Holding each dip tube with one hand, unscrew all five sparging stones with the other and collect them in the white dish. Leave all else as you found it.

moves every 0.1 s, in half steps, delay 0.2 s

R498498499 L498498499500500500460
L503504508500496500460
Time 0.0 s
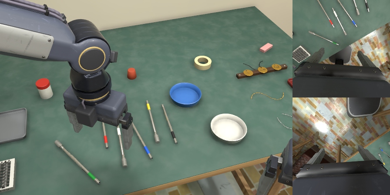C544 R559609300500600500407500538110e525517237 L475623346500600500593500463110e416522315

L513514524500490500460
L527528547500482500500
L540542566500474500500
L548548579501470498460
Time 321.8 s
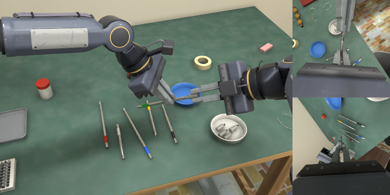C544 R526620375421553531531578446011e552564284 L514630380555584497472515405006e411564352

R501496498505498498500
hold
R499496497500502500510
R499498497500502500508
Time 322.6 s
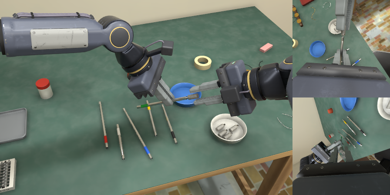C544 R526620375422553532534580451019e553565283 L514630380554584497472515405006e411564352

R496498498424552532500
R496498498404566538500
R498498499401566539500
R496498498399568540500
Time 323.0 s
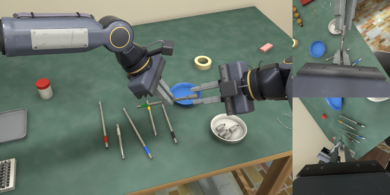C544 R526620375422553532502553416019e551563285 L514630380554584497472515405006e411564352

R498498499400568541500
R496498498400566541500
R498498499403566540500
R496498498400566541500
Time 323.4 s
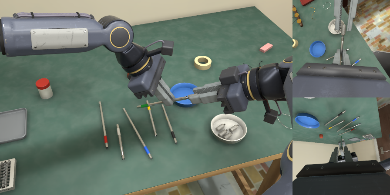C544 R526620375421553532452481414019e547560287 L514630380554584497472515405006e411564352

R496498498401566539500
R496500498399568540500
R498500499399568540500e476494520
R498500499399568540500
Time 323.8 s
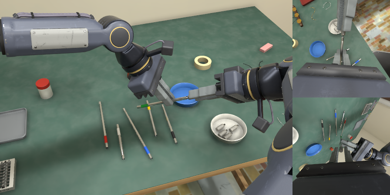C544 R526620375422553532439424477019e544558289 L514630380554584497472515405006e411564352

R496498498401566539500
R497498497400566541500
R497498497403566540500
R498500499401568539500
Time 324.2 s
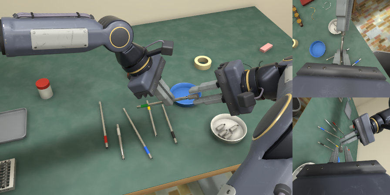C544 R526620375421553532472424559019e540556292 L514630380554584497472515405006e411564351

R498498499401566539500
R498498499400566541500
R496498498400568541500
R496500498401568539500
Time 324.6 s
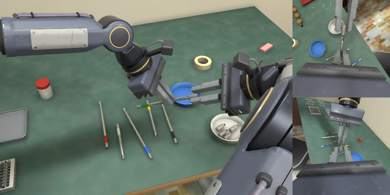C544 R526620375421553531526482595019e537556294 L514630380554584497472515405006e411564351

R499498497401568539500
R498498499401566539500
R496498498400568541500
R496500498400568541500e482504516
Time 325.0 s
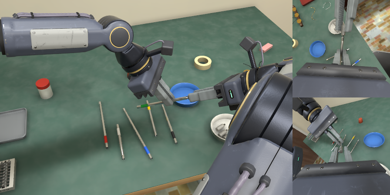C544 R526620375421553532560553560019e534555296 L514630380554584497472515405006e411564351

R498498499399568540500
R498498499401566539500
R498498499407562537481
R497500497438542525500
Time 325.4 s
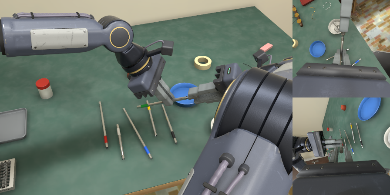C544 R526620375421553532549585480019e531555299 L514630380554584497472515405006e411564351

hold
hold
R498498499500500500500
hold
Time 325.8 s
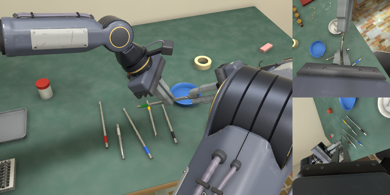C544 R526621375421553532533580449011e530555299 L514630380554584497472515405006e411564351

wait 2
R499498497541474483500 L499498497498502499500
R499498497580448468500 L499498497497504501500
R501498498599434461500 L499498497495504502500
R501498498600432459500
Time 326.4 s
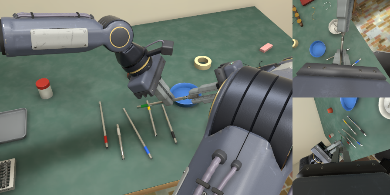C544 R526621375422553532544584468011e531555298 L514630380554584496471514405006e411564352

R501496498600434459500e510504498 L498498499496502500500
R499496497599434461500 L496498498496504500500
R499498497601434460500 L496498498495504502500
R501498498599434461500
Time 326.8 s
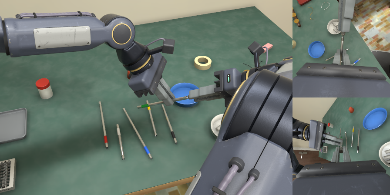C544 R526620375422553532562561550011e533555297 L514630380553585492469511406006e412566352

R501496498601432460500 L499498497497502503500
R501496498600432459500 L496498498495504502500
R501496498601432460500 L496498498495504502500
R501498498599434461500 L496500498497502503500
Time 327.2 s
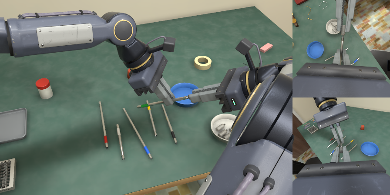C544 R526620375421553532532492594011e537555294 L514630380551585489467507406006e414567352

R501498498601434460500 L497500497497502503500
R501496498599434461500 L497500497495504502500
R501496498600434459500e511508494
R503496499601432460500 L496500498495504502500
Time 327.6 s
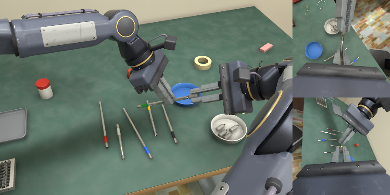C544 R526620375421553532479429567011e540556292 L514630380550585485465504406006e416569352

R501496498601434460500
R503496499601434460500 L496500498497504503500
R502496496601434460500 L496500498497504503500
R503496499601432460500 L496500498495504502500
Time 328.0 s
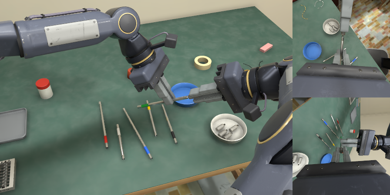C544 R526620375421553531441420490011e543558290 L514630380549585481463501407006e417570352

R503496499600434459500 L495500498495502502500
R501494498601432460500 L495500498497502503500
R502494496599434461500 L495500498497504503500
R503496497601434460500 L496500498497504503500
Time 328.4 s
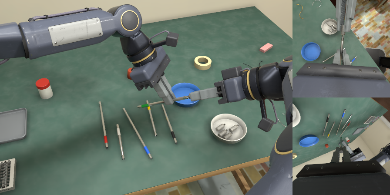C544 R526620375421553531448471420011e547560287 L514630380548585477461497408006e419572352

R503496499599434461500e514516493 L496502500497504503500
R503496497601432460500 L494502499497504503500
R501494498599434461500 L494500499497502503500
R503496497596438462500 L494502499497502503500
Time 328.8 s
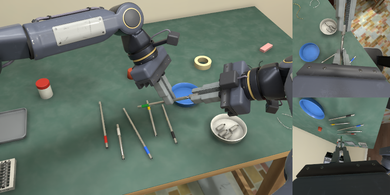C544 R526620375421553531501552414011e550563285 L514630380546585473459493409006e422574352

R503496497561460477500 L494502499
hold
hold
R495498498500500500500
